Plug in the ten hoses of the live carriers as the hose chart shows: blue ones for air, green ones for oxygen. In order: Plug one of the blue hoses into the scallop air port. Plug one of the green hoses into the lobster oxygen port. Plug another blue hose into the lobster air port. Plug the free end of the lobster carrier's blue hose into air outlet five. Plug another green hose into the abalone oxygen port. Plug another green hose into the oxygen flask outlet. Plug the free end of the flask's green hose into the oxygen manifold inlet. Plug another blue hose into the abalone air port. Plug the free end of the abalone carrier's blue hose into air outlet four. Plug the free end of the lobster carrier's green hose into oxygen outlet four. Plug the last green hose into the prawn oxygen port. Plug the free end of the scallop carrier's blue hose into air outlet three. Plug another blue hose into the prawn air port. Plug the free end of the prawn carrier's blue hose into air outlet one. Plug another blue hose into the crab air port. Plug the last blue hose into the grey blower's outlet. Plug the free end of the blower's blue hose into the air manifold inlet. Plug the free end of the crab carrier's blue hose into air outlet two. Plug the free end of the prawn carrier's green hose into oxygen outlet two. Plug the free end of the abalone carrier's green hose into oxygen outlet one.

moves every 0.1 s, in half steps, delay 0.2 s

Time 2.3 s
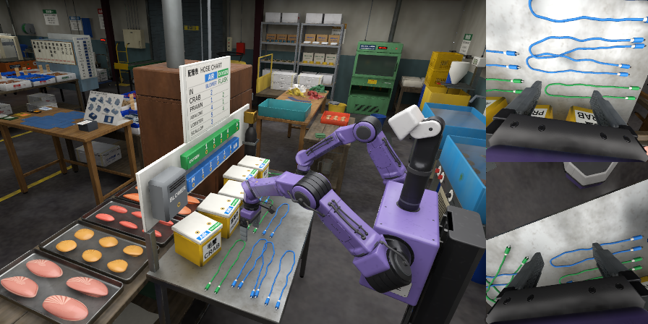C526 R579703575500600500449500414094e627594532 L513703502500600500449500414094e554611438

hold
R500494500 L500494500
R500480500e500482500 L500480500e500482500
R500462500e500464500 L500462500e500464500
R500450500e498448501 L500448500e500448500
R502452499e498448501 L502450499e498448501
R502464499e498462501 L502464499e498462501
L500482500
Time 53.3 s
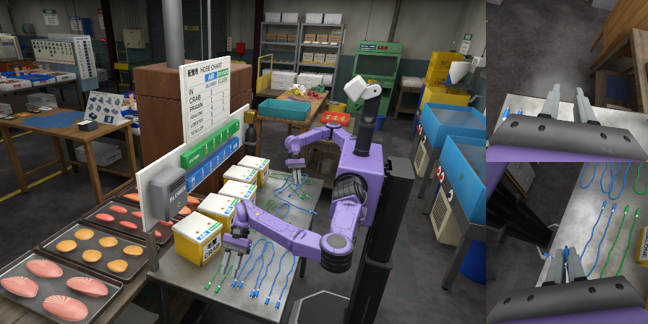C526 R576687586508583444400503491012e638642668 L492695436476577441407500538028e571649416

R496320500514530498500e471434488
R499320498514530498500
R503320497516530498500
R505320496516528498500
R509322494515528500500
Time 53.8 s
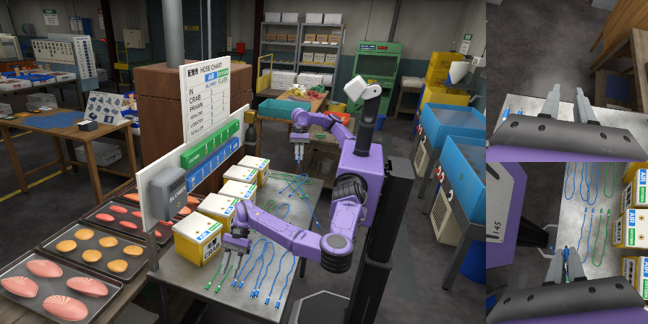C526 R574651586497588453401503512012e634629666 L492695436476577441407500538028e571649416

R511326496515526500500
R514338497513526501500
R513356499513522499500
R504394511
R491438527506506500500
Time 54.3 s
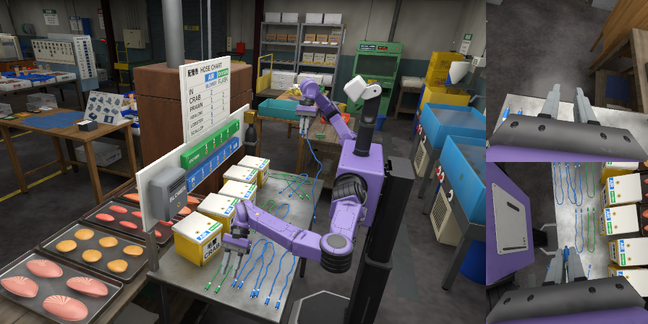C526 R576617586489593464405501531012e629611659 L492695436476577441407500538028e571649416

R475498551510492503500
R464548572516480507500
R453590592527464513500
R446614601536452516500
R440624608544444519500
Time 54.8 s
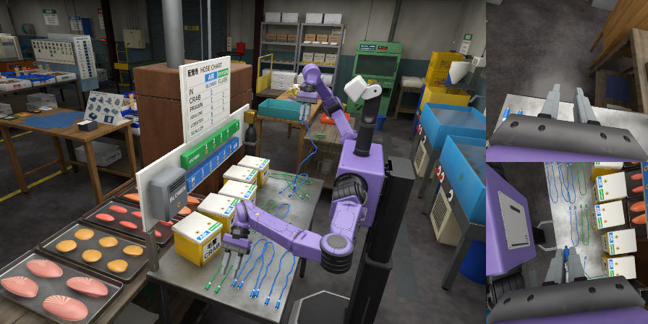C526 R574606592487595471406498533012e629604655 L493695436476577441407500538028e571649416

R433626613549440519500
R428626615549436521500
R425626619551434520500
R420622618552434522500
R417620620552432522500
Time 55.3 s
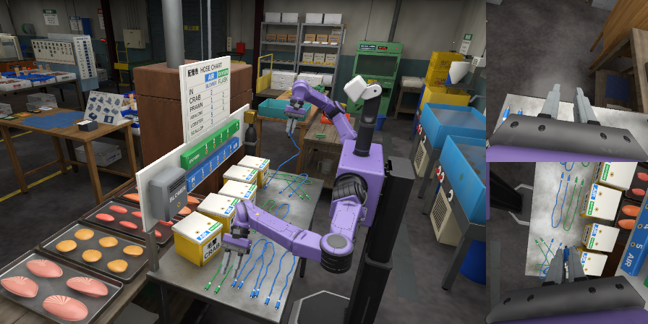C526 R562630613483598492402482494012e634611660 L492695436476577441407500538028e571649416

R413616617553432524500e515556522
R411614616553430524500e513560521
R407614613555430523500
R406614609555428525500
R414612597553430524500
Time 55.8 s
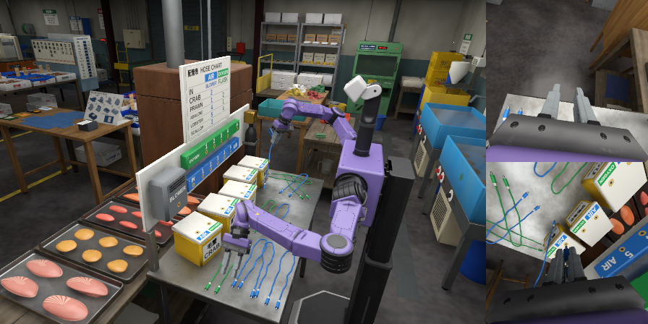C526 R546654636467593514419479445012e637621665 L493695436476577441407500538028e571649416

R424604580548436524500
R446586554538450519500
R468564532527464513500
R484538513516480509500
hold
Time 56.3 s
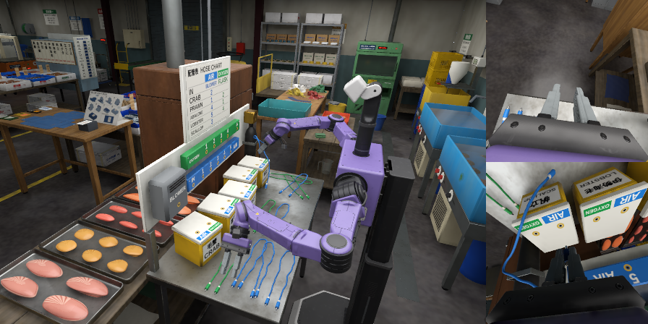C526 R529675654446581524455495411012e639631667 L492695436476577441407500538028e571649416

R498506501
hold
hold
R500500500
hold
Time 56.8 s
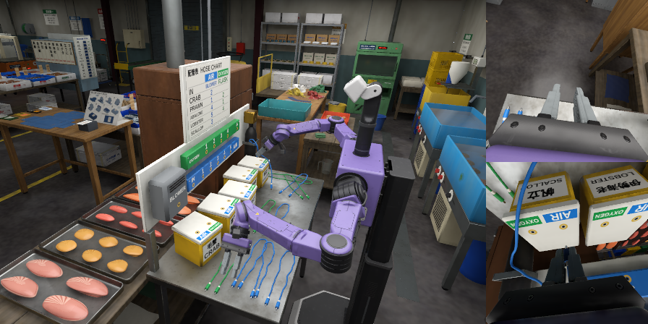C526 R527680656441577524463500407012e640633668 L492695436476577441407500538028e571649416

hold
hold
R500516500499500498500
R502534499
R502554499497498497500
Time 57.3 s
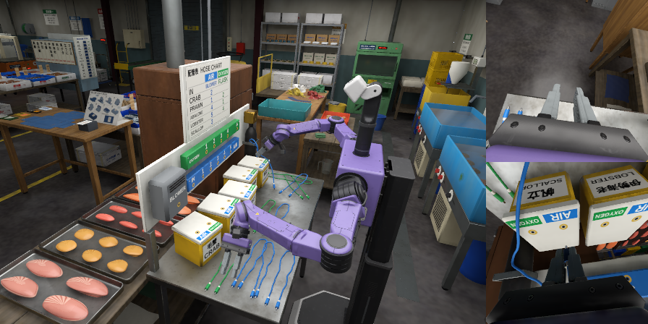C526 R527680656441577524463500407012e640633668 L492695436476577441407500538028e571649416

R502560499497498497500
R502554499
R500542500
R500530500
R498520501
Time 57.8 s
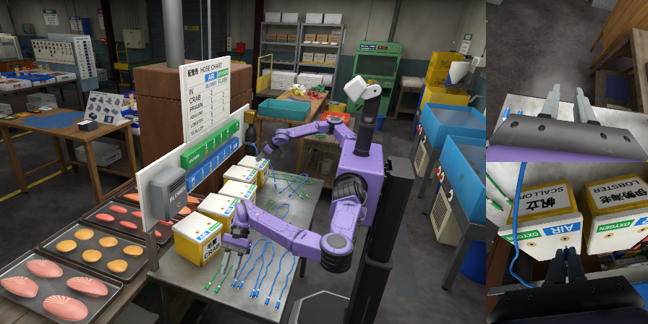C526 R528689656442578523463500407012e639635668 L492695436476577441407500538028e571649416

R500512500
hold
hold
hold
hold
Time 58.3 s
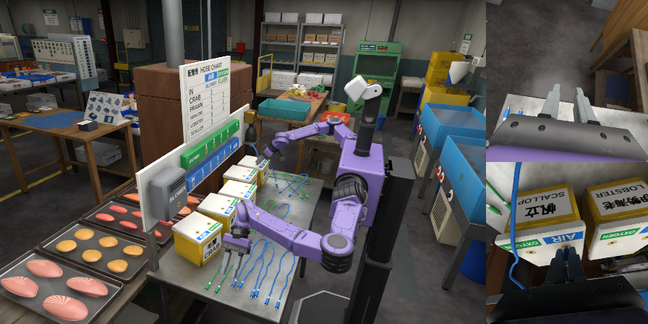C526 R528692656442578523463500407012e639636668 L493695436476577441407500538028e571649416

hold
hold
R498512501
R498518501
R496524501
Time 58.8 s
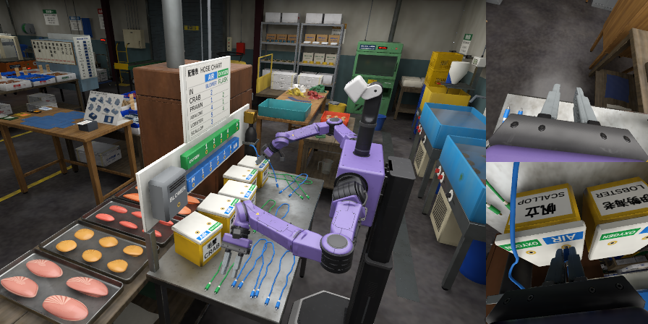C526 R528692656442578523463500407012e639636668 L493695436476577441407500538028e571649416

R496528501
R496526501
hold
R498510501e496508500
R502496499
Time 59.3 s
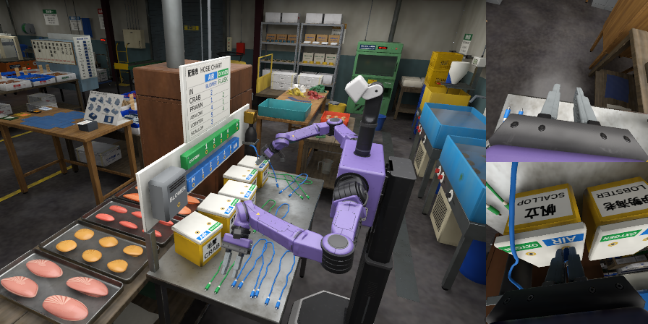C526 R528694656441577523463500407012e639637668 L493695436476577441407500538028e571649416

R502494499
hold
hold
hold
R502494499500500500516
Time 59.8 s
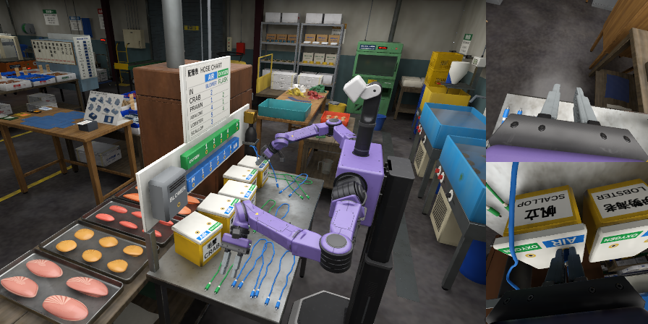C526 R528694656442579522463499407012e639637668 L492695436476577440407500538028e571649416

hold
hold
hold
R506494498
R517480493
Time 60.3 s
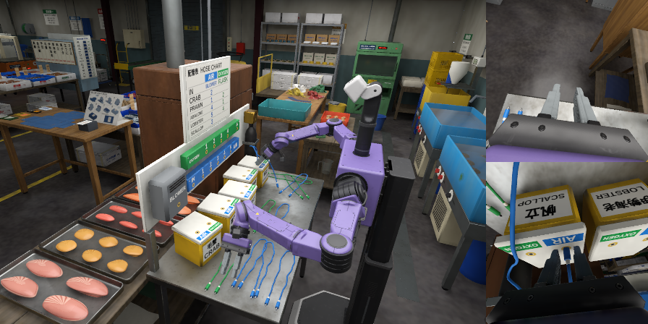C526 R528693656442578522463499407028e639637668 L493695436476577441407500538028e571649416

R536468477497502499500
R560466452495504498500
R579492423484514493500
R591532399468526485500
R589570383452538478500
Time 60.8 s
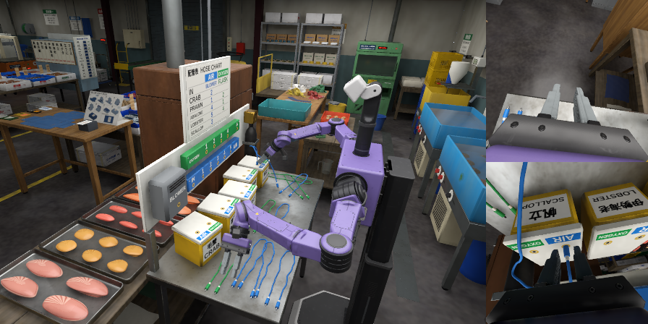C526 R532689653443579522463499407028e643636668 L492695436476577441407500538028e571649416

R583592370440546474500
R572596361434550470500
R559592351432554469500e452530500
R543582345429556468500e438532495
R527574336426556467500e427540490
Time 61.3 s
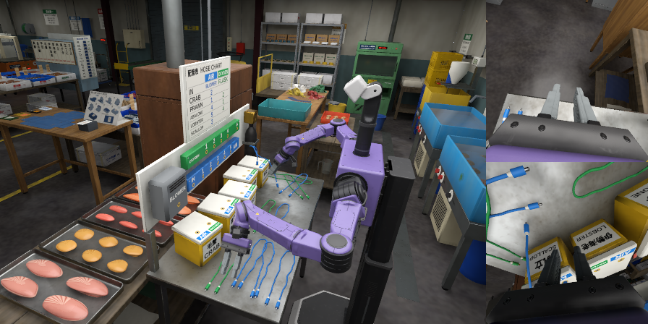C526 R549700631457590509441479422028e644638668 L492695436476577441407500538028e571649416

R507560335426556467500e421542486
R489546334426556467500e414550479
R469532338425556470500e415560472
R450522339425558470500
R429512343425558470500
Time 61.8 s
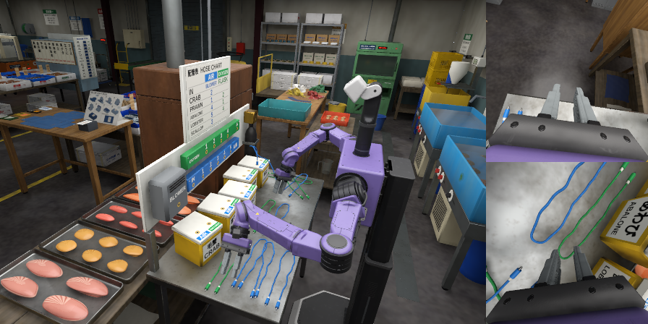C526 R554714600475594477412467465028e630645667 L492695436476577441407500538028e571649416

R408506347425558470500
R397504356431554472500
R391508367436550474500
R401512389446542479500
R421516415460530486500
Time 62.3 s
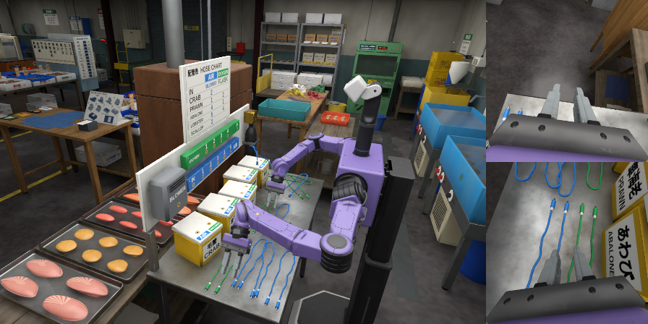C526 R540717569477579443403483515028e612658658 L492695436476577441407500538028e571649416

R450516445475520493500
R474510472
R489504489494506500500
hold
hold
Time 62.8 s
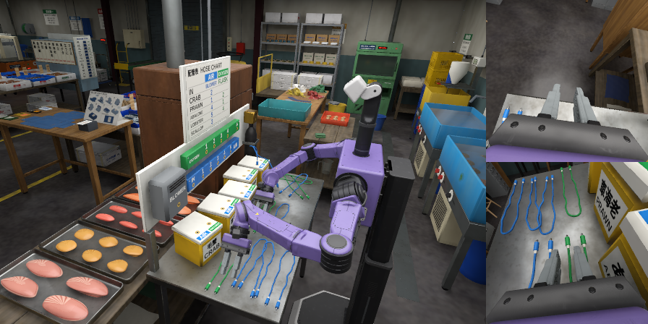C526 R526720553472565429407500536028e603669647 L492695436476577441407500538028e571649416

hold
R495512483e492514486
R488524466500502500500
R482540449
R476546445502504499500
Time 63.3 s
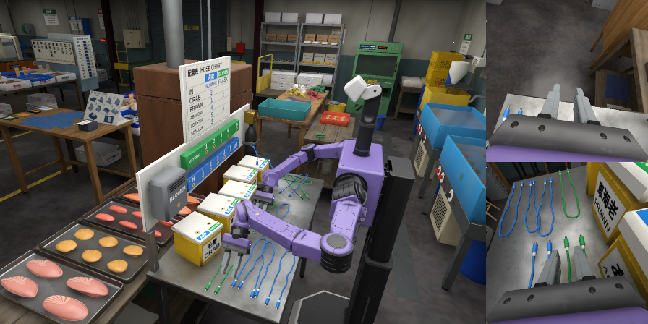C526 R525720553471564429407500537028e603670647 L492695436476577441407500538028e571649416

R478542451
R484534461
R491522478
R496514489
hold
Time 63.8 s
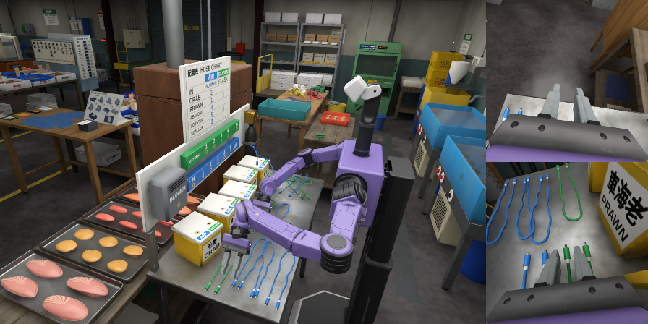C526 R521728543471565429408500539028e597675638 L492695436476577441407500538028e571649416

R500506500
hold
R501502502500500500472
hold
hold
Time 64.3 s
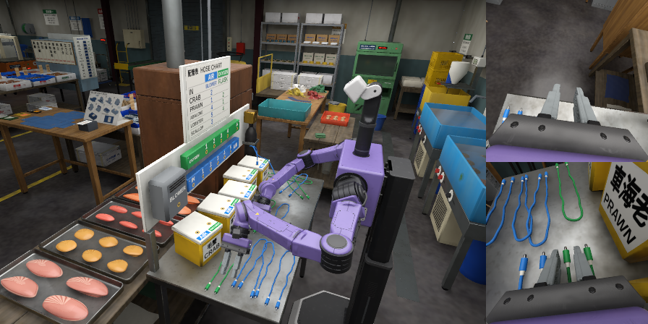C526 R521730541470564429408500539028e596676636 L492695436476577441407500538028e571649416

hold
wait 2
R500484500
R506460500502500499500
R530422499506500498500
R560392500511498496500
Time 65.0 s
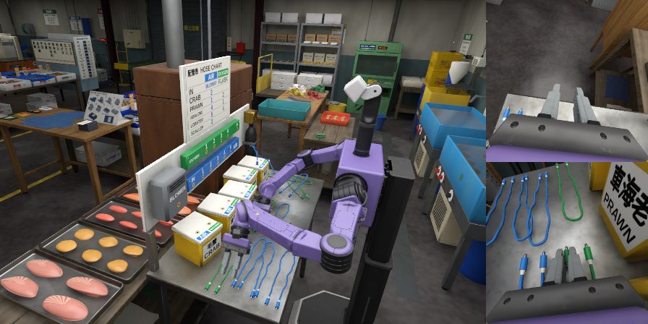C526 R521729542470564430408500539011e597676637 L492695436476577441407500538028e571649416

R590372503515498494500
R608362506517498493500e516414556
R613358508517498493500
R613356513516498491500
R608354517516498491500
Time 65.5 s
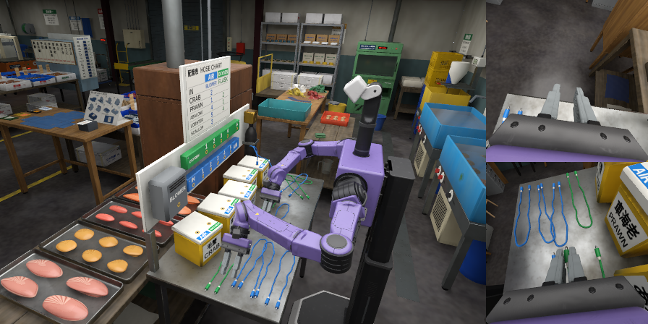C526 R534707542472570435408500539011e597663645 L492695436476577441407500538028e571649416

R603352521516498491500
R598348525516498491500
R593344527516498491500
R584340533516500491500
R578338538517498493500
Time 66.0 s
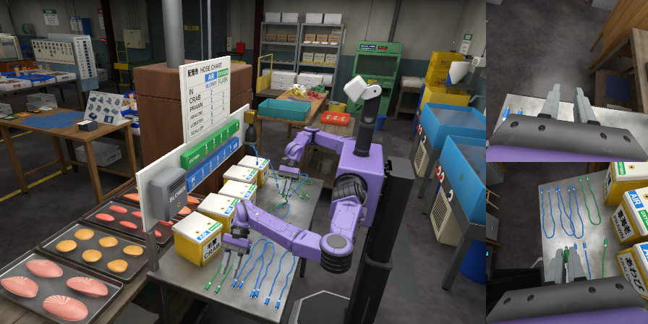C526 R554678546476578442408500538011e602645653 L492695436476577441407500538028e571649416

R568334542517498493500
R562332546519498493500e529410497
R552330550518498491500
R543330554518498491500
R531330556518498491500
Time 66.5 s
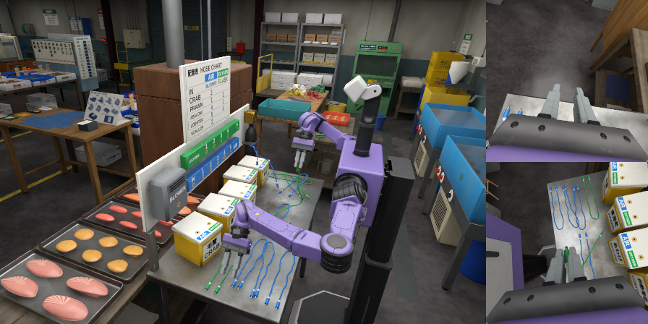C526 R568646554479585452408499538011e609626655 L493695436476577441407500538028e571649416

R522332560516498491500
R512342562516498491500
R504358563515498494500
R496388564515498494500
R487426570515498494500
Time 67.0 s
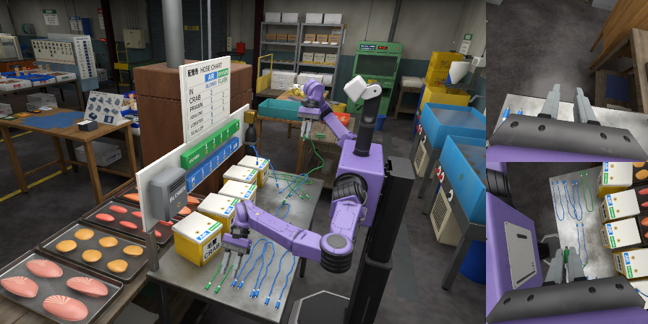C526 R573614566484591462407500538011e614608651 L493695436476577441407500538028e571649416

R476486574516490498500
R465540579521480504500
R451588587528466510500
R440612591536454514500
R429626597542446518500
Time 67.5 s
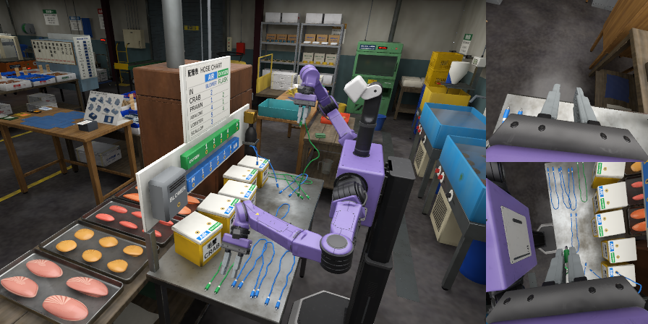C526 R569606580487595471405497532011e620601649 L493695436476577441407500538028e571649416

R420630601547440520500
R412630604549436521500
R408628604552434522500
R404626605552432522500
R400624605553432524500
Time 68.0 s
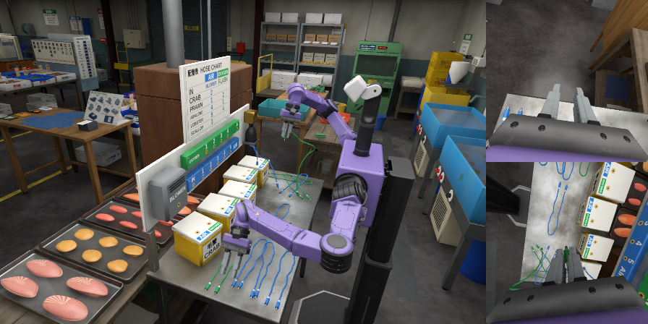C526 R554631599482598493402481491011e622607655 L492695436476577441407500538028e571649416

R395620604555430523500e493548520
R392616602555430523500
R389616599555428523500
R389616594555428523500
R398614584553430524500
